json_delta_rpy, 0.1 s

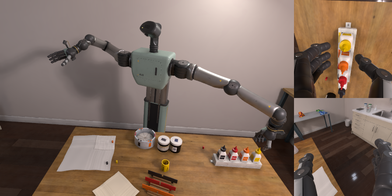R 437 -556 609, 92 -22 -34, -22 -97 3, 126, tips 0 -75 145, 23 74 147, 0 74 147, -23 74 147. L 149 856 196, -11 -4 -99, 94 33 -12, 52, tips 0 35 145, 23 -35 146, 0 -35 146, -23 -34 146. Base. Camera 1278 462 1007, -81 -33 -49, -40 92 5

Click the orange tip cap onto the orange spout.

{"left": {"grip": 0.42}}
